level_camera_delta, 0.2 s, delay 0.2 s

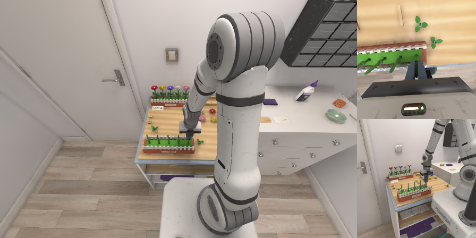R 60 654 396, 0 100 -1, 100 0 -1, 7. Base. Head 2 51. Camera 793, 0 78 63, 100 0 0

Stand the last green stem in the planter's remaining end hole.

R500512500500500500493 B500500500 E499500
